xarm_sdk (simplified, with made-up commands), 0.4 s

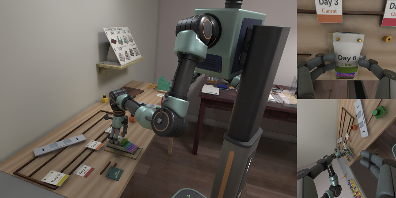R 331 -74 251, 35 79 -50, -30 -41 -86, 67, tips 0 -43 142, 12 41 143, -12 41 143. L 344 346 47, -1 -1 -100, 38 -92 1, 49, tips 0 34 132, 12 -31 131, -12 -31 131. Base. Camera -298 846 615, 63 -68 -39, -72 -69 5
right.set_servo_cartesian([330.9, -74.0, 250.8, -120.0, 5.2, -27.0])
right.set_gripper_position(451)
right.move_thumb(0.0, -42.9, 141.6)
right.move_index(11.5, 41.0, 143.4)
right.move_middle(-11.5, 41.4, 142.9)
left.set_servo_cartesian([344.3, 346.1, 47.0, 179.6, 0.8, 22.5])
left.set_gripper_position(329)
left.move_thumb(0.0, 34.4, 132.1)
left.move_index(11.5, -31.4, 131.1)
left.move_middle(-11.5, -31.5, 130.9)
base.move(0.0, 0.0, 0.0)

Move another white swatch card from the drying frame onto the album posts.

right.set_servo_cartesian([331.0, -74.0, 250.8, -120.0, 5.2, -27.0])
right.move_thumb(0.0, -42.6, 141.3)
right.move_index(11.5, 40.8, 142.6)
right.move_middle(-11.5, 41.3, 143.0)
left.set_servo_cartesian([343.3, 347.3, 37.0, 179.6, 0.8, 22.5])
left.set_gripper_position(313)
left.move_thumb(0.0, 33.2, 132.4)
left.move_index(11.5, -30.7, 131.0)
left.move_middle(-11.5, -29.9, 130.3)
base.move(0.1, 0.0, 0.0)
